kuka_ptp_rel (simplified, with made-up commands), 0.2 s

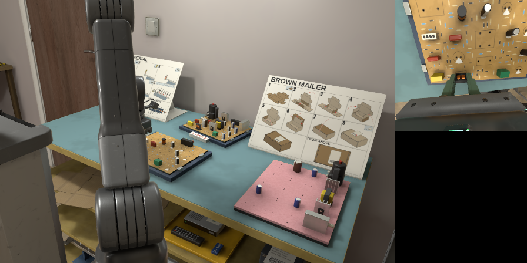R joints -49 42 84 0 54 53, 444 346 49, 0 0 -100, -6 -100 0, 25. Torso joints 391. Base. Camera -286 -362 568, 77 49 -41, 54 -84 3

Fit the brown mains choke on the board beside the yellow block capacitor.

PTP_REL {A1 -0.02, A2 -0.21, A3 -0.30, A4 0.00, A5 0.51, A6 0.02}
GRIP(19.0)
